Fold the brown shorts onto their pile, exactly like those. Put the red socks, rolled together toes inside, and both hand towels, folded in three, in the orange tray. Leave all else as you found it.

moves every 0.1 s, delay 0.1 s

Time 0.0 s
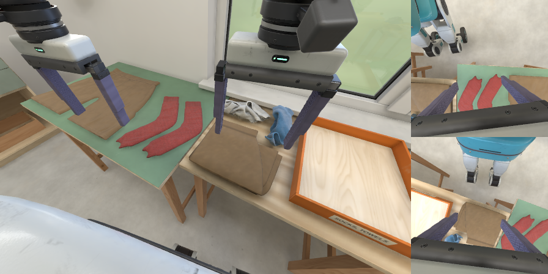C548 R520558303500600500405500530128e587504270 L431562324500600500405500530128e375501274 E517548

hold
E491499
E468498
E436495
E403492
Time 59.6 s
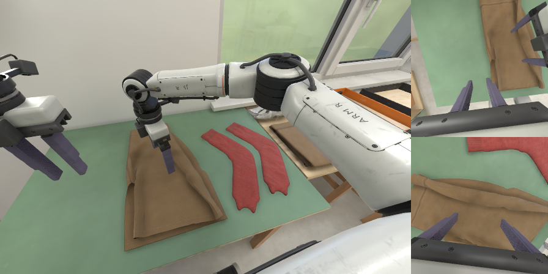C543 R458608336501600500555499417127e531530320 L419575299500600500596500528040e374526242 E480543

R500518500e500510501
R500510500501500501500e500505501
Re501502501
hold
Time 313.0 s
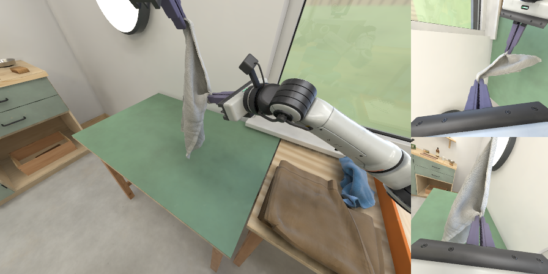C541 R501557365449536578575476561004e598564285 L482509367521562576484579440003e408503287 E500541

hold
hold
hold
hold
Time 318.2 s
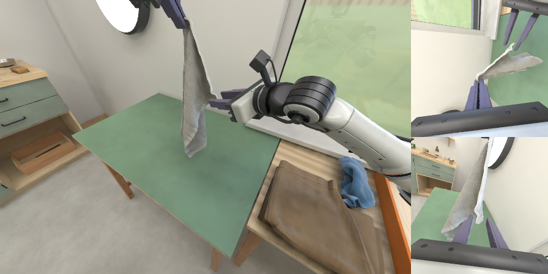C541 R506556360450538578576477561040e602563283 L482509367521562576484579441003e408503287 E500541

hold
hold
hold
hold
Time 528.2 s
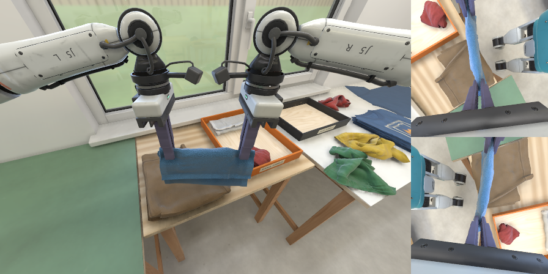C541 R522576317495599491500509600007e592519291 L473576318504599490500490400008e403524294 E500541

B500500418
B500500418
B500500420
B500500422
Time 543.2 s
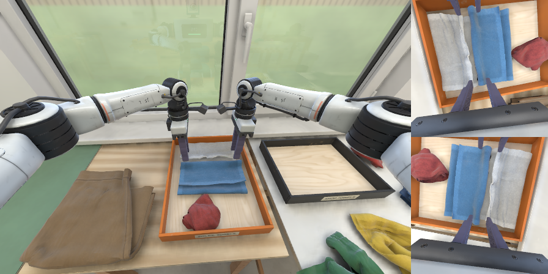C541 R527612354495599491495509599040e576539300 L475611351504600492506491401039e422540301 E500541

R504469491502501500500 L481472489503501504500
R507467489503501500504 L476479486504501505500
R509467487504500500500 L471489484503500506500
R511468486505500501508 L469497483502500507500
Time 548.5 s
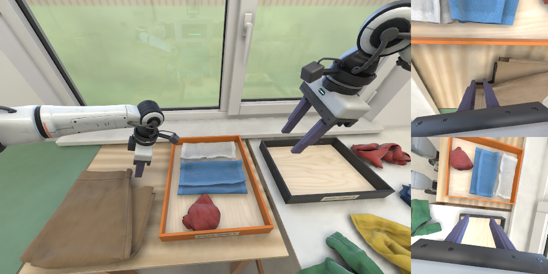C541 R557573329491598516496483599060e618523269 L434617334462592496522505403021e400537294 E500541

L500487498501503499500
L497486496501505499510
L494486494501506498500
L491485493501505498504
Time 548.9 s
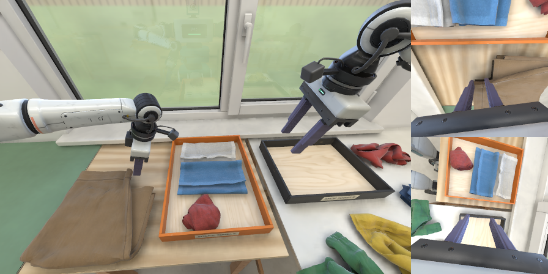C541 R557573329491598516496483599060e618523269 L434611333463593499518506402031e398534292 E500541

L488484491501505498500
L486484489501505498503
L485485489501505498500
L486487491500504499500
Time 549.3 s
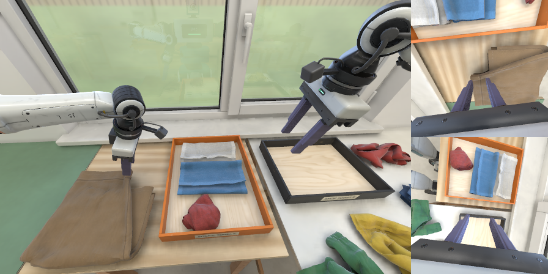C541 R557573329490598516496483599060e618523269 L429604329466594504510508401038e389531286 E500541

L489490493500503499500
L491493494
L495496497500501500500
hold
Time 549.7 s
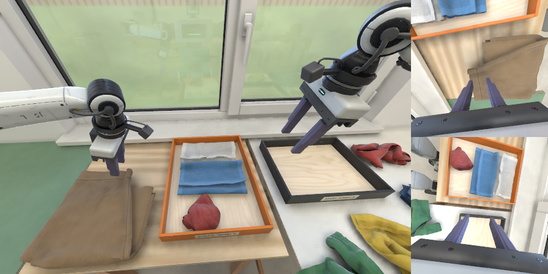C541 R557573329491598516496483599060e618523269 L424600325469595507505509400038e382529280 E500541

hold
L498494499501500498504
L496486498501500495508
L495479498502501491500
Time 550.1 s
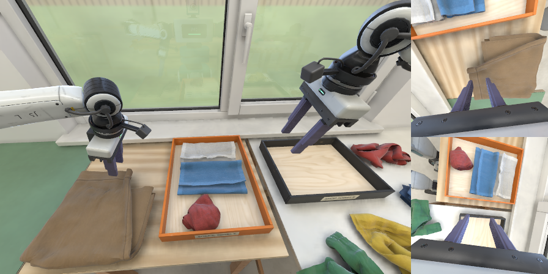C541 R557573328491598516496483599060e618523269 L423598325470595507504509401038e381529279 E500541

L494473498503501489515
L493466497504502487500
L492462496504502485504e478496466
L492464496503502486500e483496470
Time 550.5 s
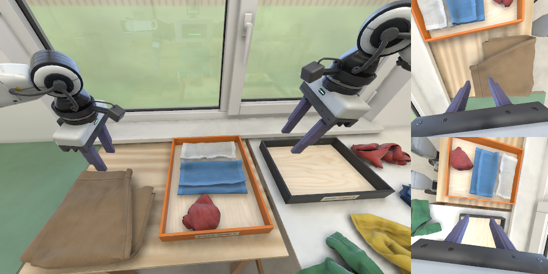C541 R557573329490598516496483599060e618523269 L421586324486598512504513401053e373528268 E500541

L493470497503501488503
L496477498502501491500
L497484499501501494500
L498492500501500497500
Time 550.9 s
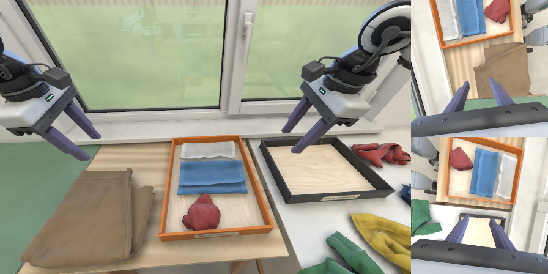C541 R557573329491598516496483599060e618523269 L418571323506598517504517402060e366527256 E500541

L499498500500500499500
hold
hold
hold
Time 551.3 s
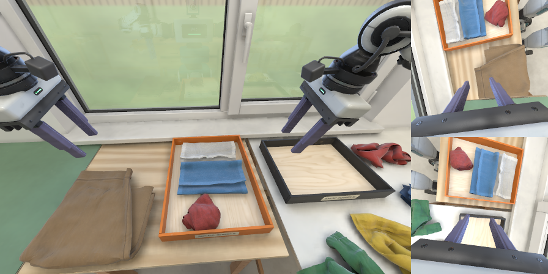C541 R557573329491598516496483599060e618523269 L417570322508598518505517402060e366527256 E500541

hold
hold
hold
hold
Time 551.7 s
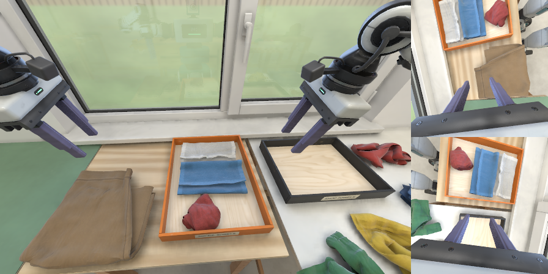C541 R557573329491598516496483599060e618523269 L417570322508598517505517402060e366527256 E500541

hold
hold
hold
hold
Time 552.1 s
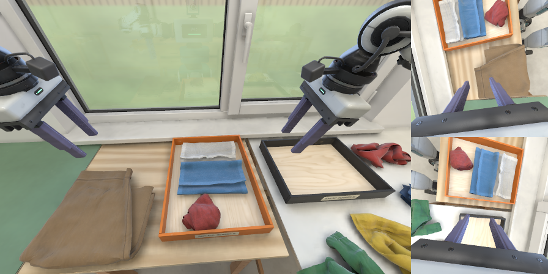C541 R557573329491598516496483599060e618523269 L417570322508598517505517402060e366527256 E500541

done
